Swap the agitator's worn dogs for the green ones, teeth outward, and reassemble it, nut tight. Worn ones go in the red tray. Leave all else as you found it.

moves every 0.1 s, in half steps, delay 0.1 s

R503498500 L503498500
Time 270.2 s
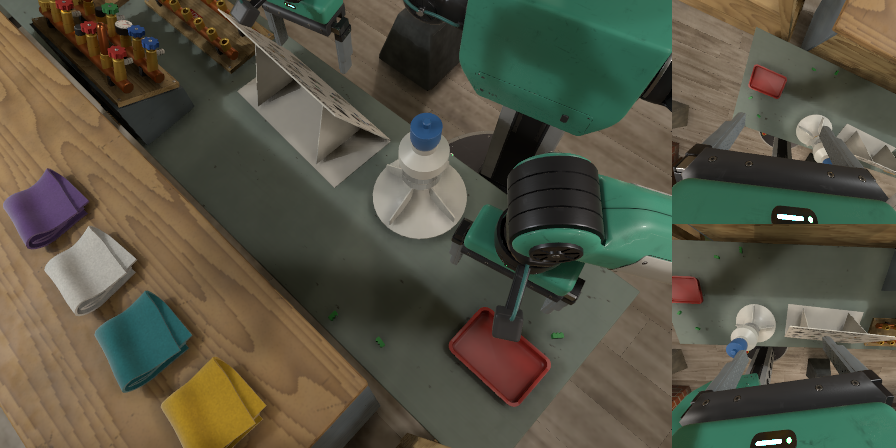C566 R474643388500600500416500555110e463602479 L535645295500600500416500554110e619631291

B500500494
B500500480
B500500463
L500498506 B500500449
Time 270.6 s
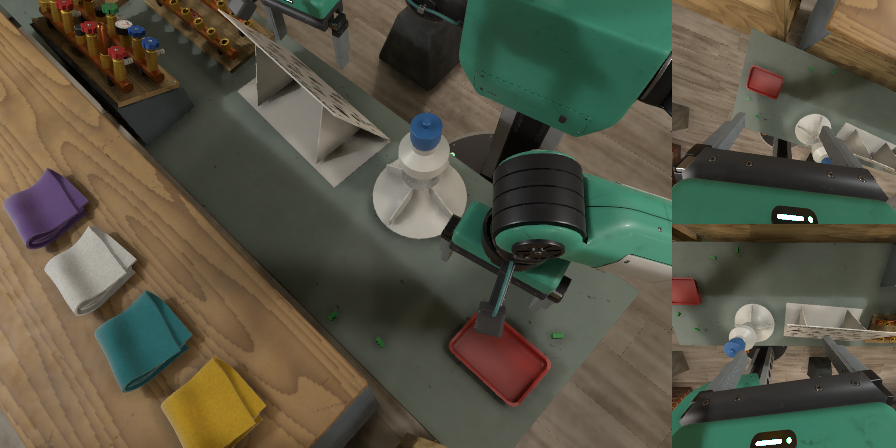C566 R473643392500600500419500558110e464602483 L530645297500600500418500558110e616631291

B500500442
B500500443
B500500452
B500500468
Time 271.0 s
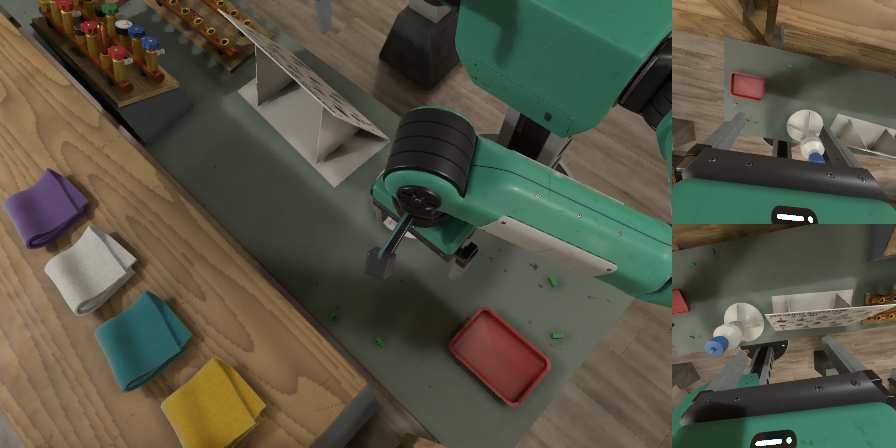C566 R468643413500600500429500571110e474602503 L508645310500600500429500570110e593631289

R506498499 B500500486
hold
hold
hold
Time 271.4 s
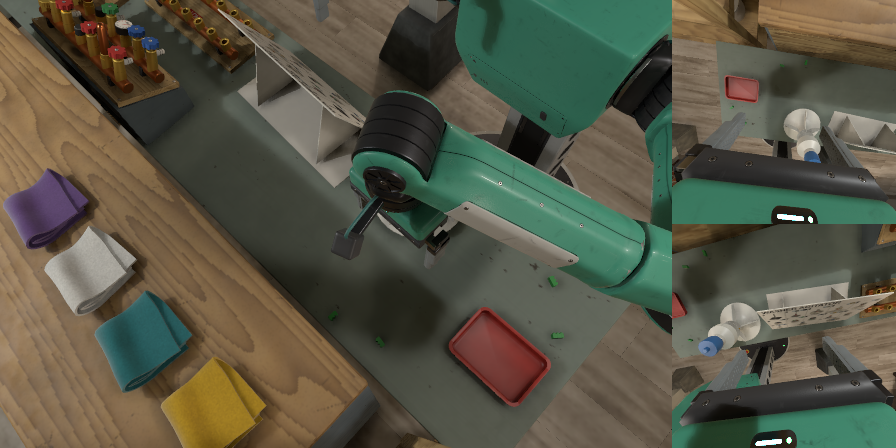C566 R468643418500600500432500573110e478602509 L504645313500600500432500573110e585631289

hold
hold
R504488500e498490496 L503488499e497492501
R503474499e498474496 L504474498e497478501
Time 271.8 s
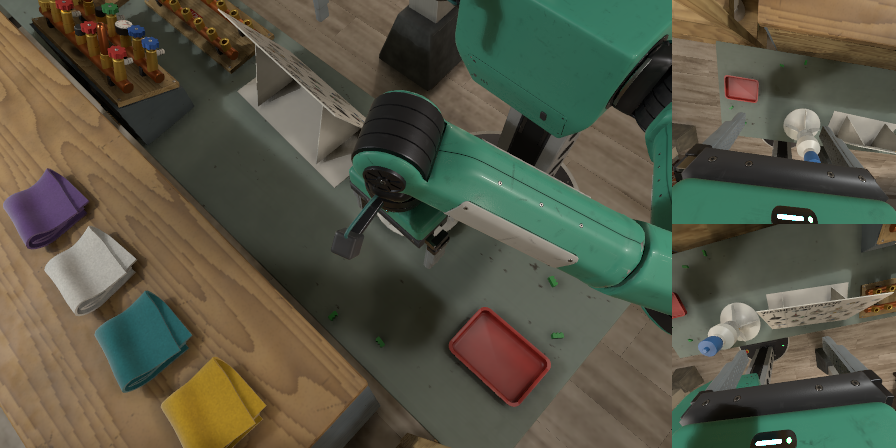C566 R467643418500600500432500573110e478602509 L504645313500600500432500573110e585631289

R503460499e499460494 L504460500e497464501
R504448500e500454496 L504450500e496456502
R504446500e502454494 L503446502e495454504
R504452500e499456494 L503452502e496458502
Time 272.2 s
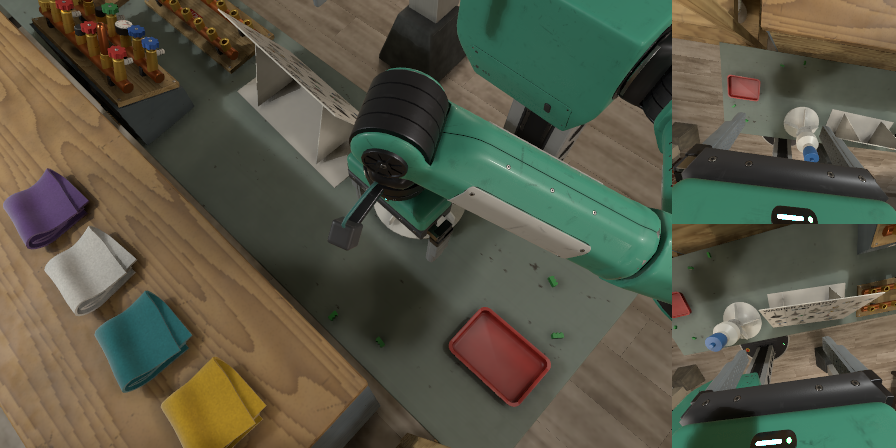C566 R468634418500600500432500573110e479595509 L504636313500600500432500573110e585624289

R502456501e498458496 L503458499e497460501
R502458501e498458496 L503460499e498460499
R503456499e498456496 L503458499e497460501
R504456500e498456496 L504456500e497460501
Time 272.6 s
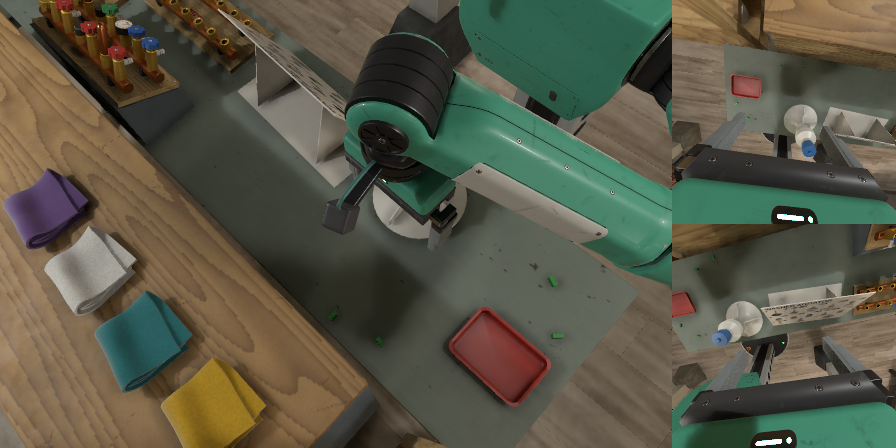C566 R467624418500600500432500573110e479586509 L504627313500600500432500573110e584614290

R504460500e498458496 L504458500e498460499
R504468500e495460497 L504466500e499464497
R503480499e495472497 L503482499e499478497
hold
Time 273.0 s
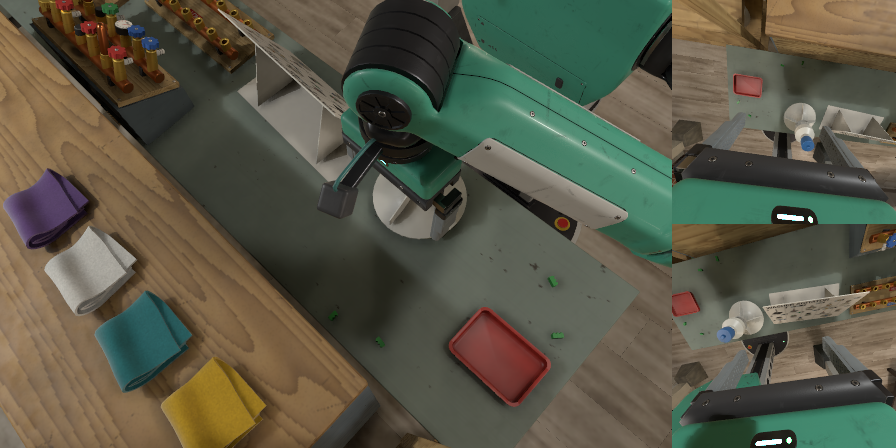C566 R468617418500600500432500573110e479577509 L504619313500600500432500573110e585606289

hold
hold
hold
hold
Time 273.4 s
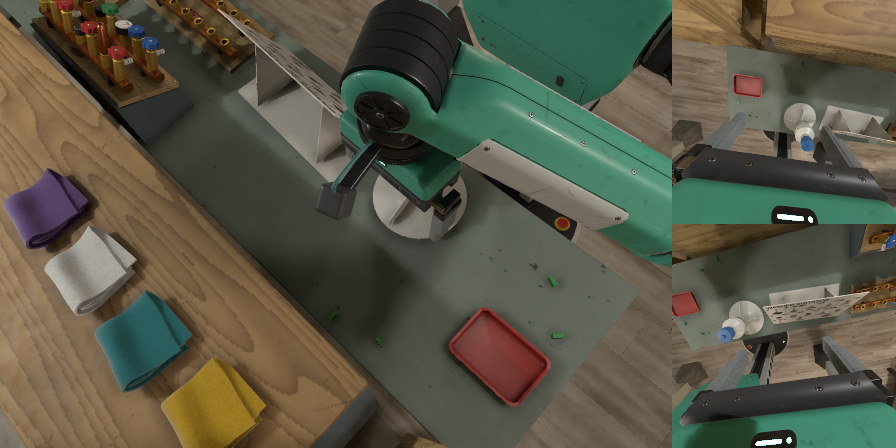C566 R467617418500600500432500573110e478575509 L504619313500600500432500573110e585605289

R503498502 L503496502
R501498506
R497498508500504500500
R493500515497506501500e503502509
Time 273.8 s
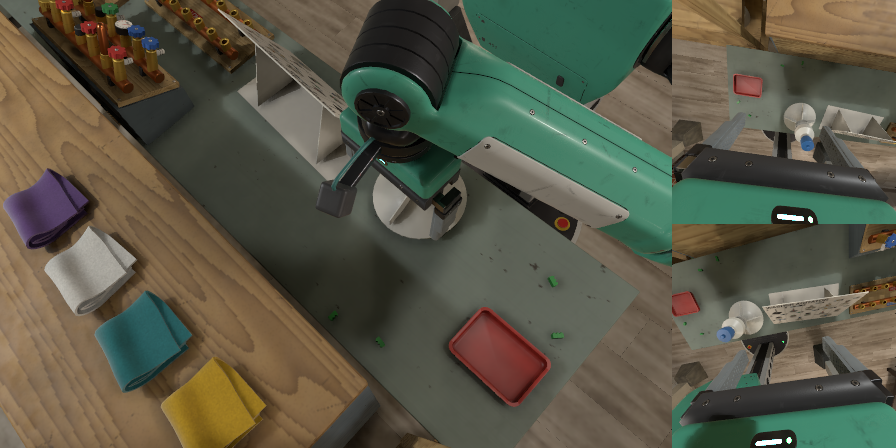C566 R467617419500600500432500573110e478576510 L504619313500600500432500573110e585605289

R491500521497508501500e507506519
R490500527497508501500e508510522
R487502532497510501500e507514526
R482504536496512500500e508518532
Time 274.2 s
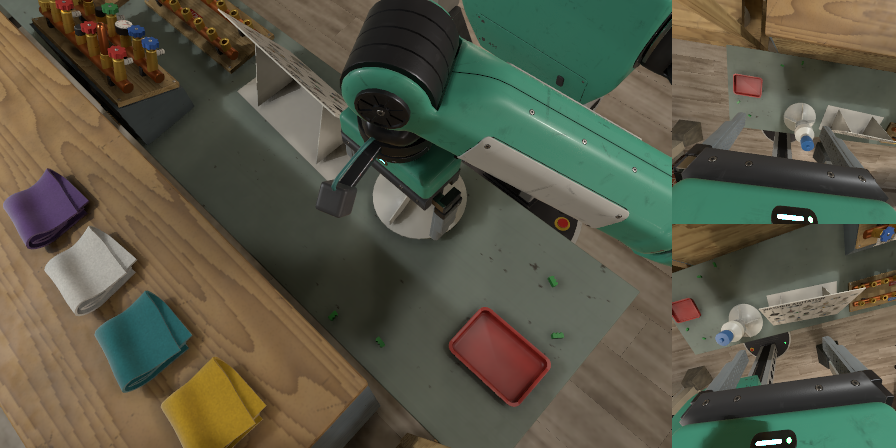C566 R464617423500600498437502577110e480578514 L504619313500600500432500573110e585605289

R481506540496514500500e510520535
R481510545496514500500e510526540
R480512546496516500500e509530541
R480516549494516498500e508536543
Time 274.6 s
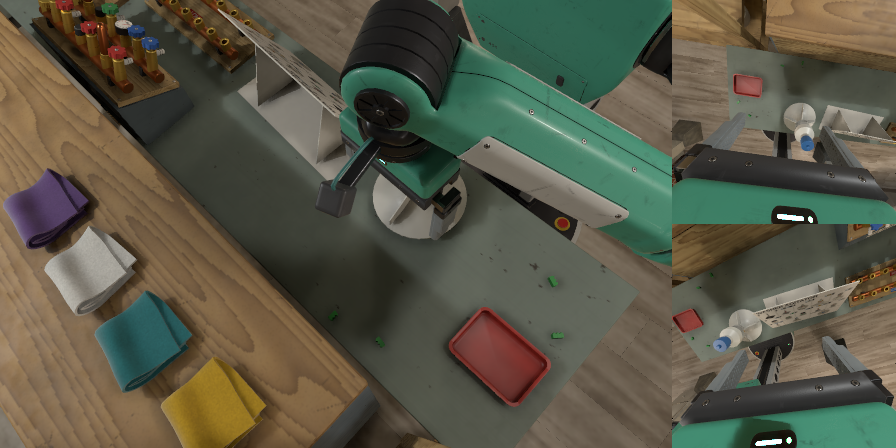C566 R460620432500600494445505583110e482583522 L504619313500600500432500573110e585605289

R481522547492516497500e509540544
R483526548493516496500e508546543
R485532545493514496500e504550541
R486536541492512495500e501556539
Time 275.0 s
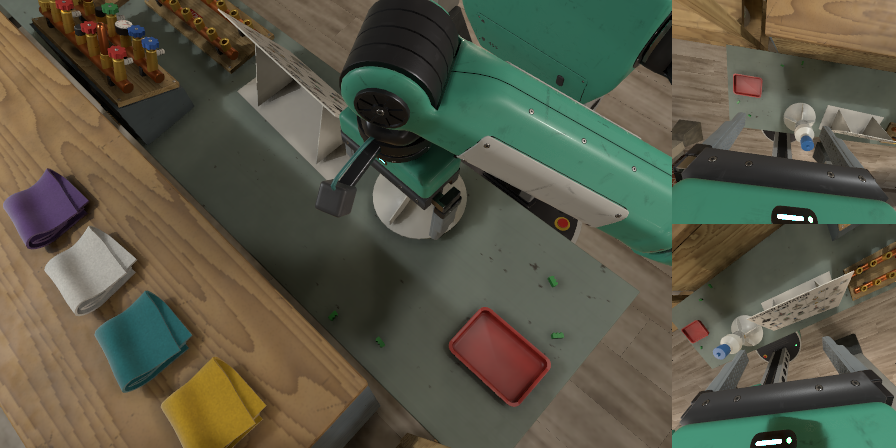C566 R455625442502599488455512589110e484592533 L504619313500600500432500573110e585605289

R489540536491512492500e499558535
R492544531494512491500e495562530
R495548523494508491500e489566524
R499552513494506491500e486564517
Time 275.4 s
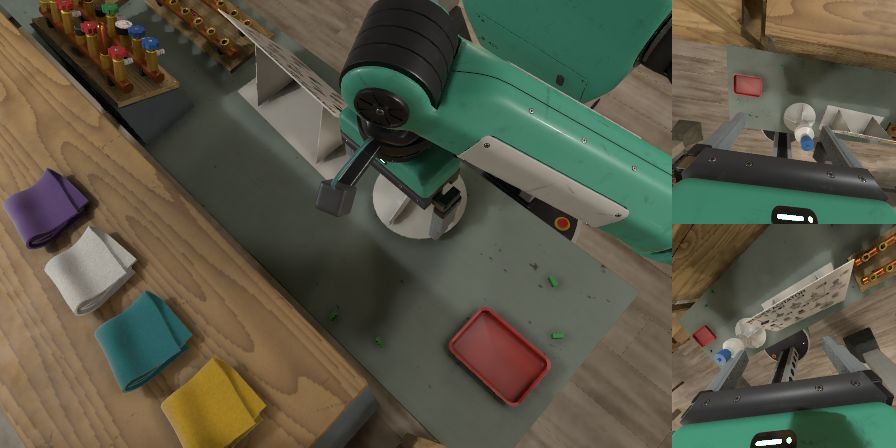C566 R452635449507598481464520591110e484606541 L504619313500600500432500573110e585605289

R502552504494504491500e481566511
R505552496494502491500e475570505
R509552487494498491500e471570498
R511552479495496492500e464570489
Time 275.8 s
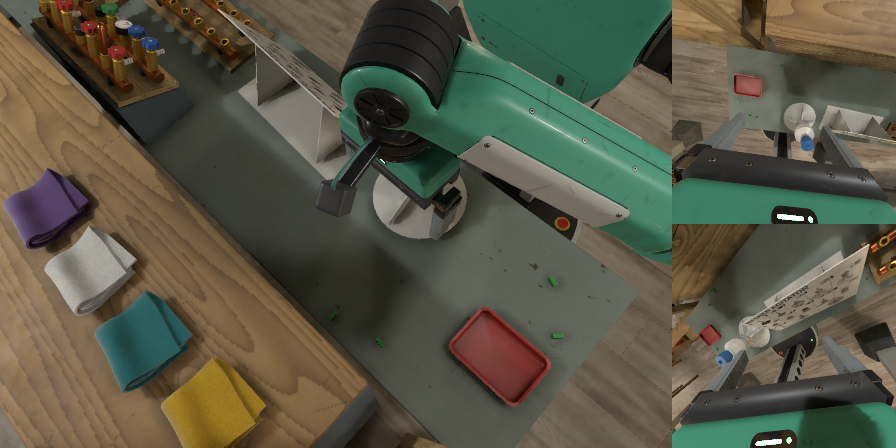C566 R452646449513596476468527591110e481621544 L504619313500600500432500573110e585605289

R514548471497494493500e458566480
R517542463499492494500e454560472
R522540459500490496500e452552467
R524536456499488497500e453544465
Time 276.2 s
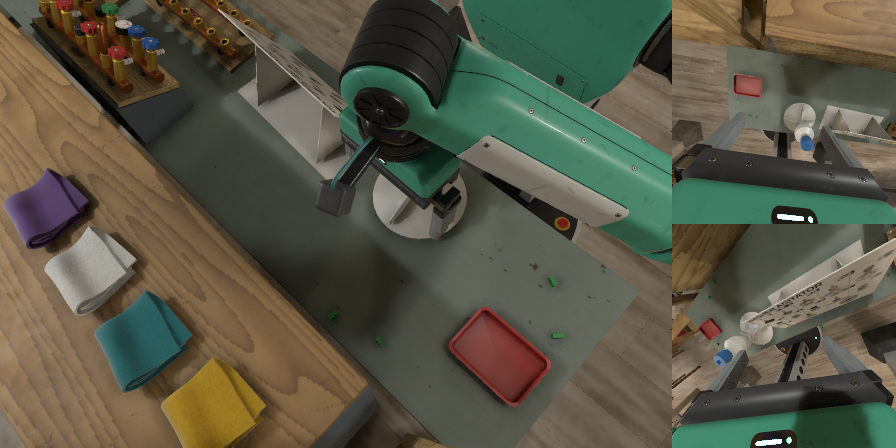C566 R455657442519595475464531588110e473634541 L504619313500600500432500573110e585605289

R525530454500488500500e455536459
R527526455503486502500e454530453
R527522455505486503500e455518452 Le497498501
R527520455505486503500e456510450
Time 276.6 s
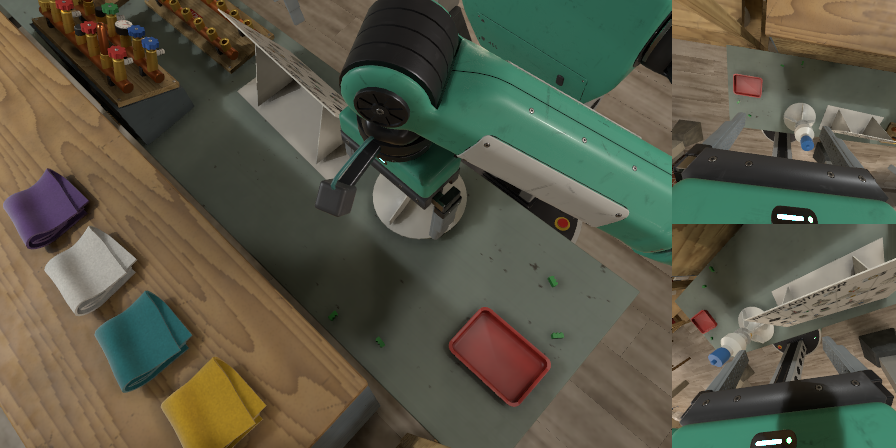C566 R459664433522595478456529585110e464642533 L504618313500600500432500573110e585604289

R530516453506486506500e457502446 Le496502502
R530512457506486509500e461494446
R526510467506486509500e468488453 Le499500502
R524508470508488510500e471484457
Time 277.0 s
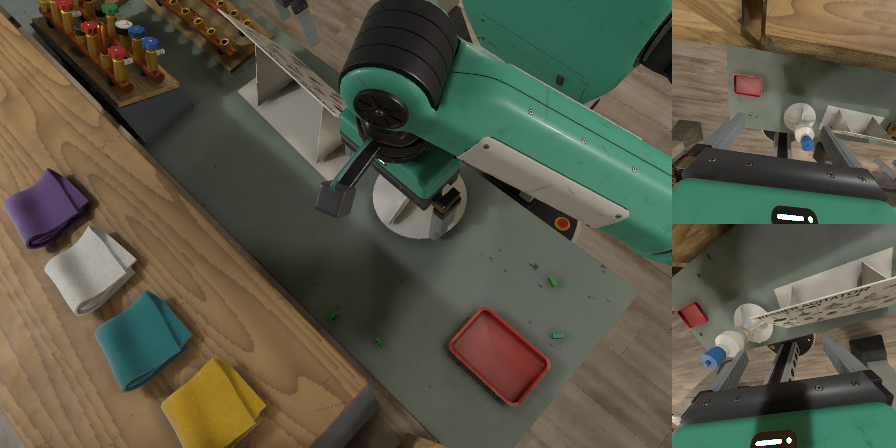C566 R465667424519597485446523581110e456642523 L504619313500600500432500573110e585604289

R521506475507490512500e474482455
R520504477507490512500e477478461
R517504480508490510500e480474461
R514502485508492510500e484472466
